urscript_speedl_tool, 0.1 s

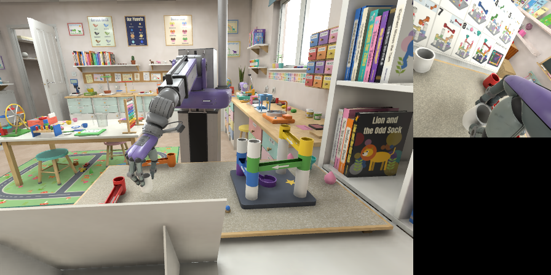R -195 317 588, 0 100 0, -53 0 -85, 29, tips 15 25 122, 24 69 123, 6 70 123, -8 29 69, -16 30 59. Base. Camera 415, -1 30 95, 100 2 0

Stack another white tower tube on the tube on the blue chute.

speedl(in_tool([0.115, -0.165, -0.099, 0.00, 0.01, 0.61]), a=5)
rq_move(215)
set_thumb([0.000, 0.000, 0.000])
set_index([0.002, 0.013, 0.001])
set_middle([0.000, 0.000, 0.000])
set_ring([0.001, 0.007, -0.009])
set_little([-0.007, 0.001, -0.010])
set_base([0.000, 0.000, 0.00])
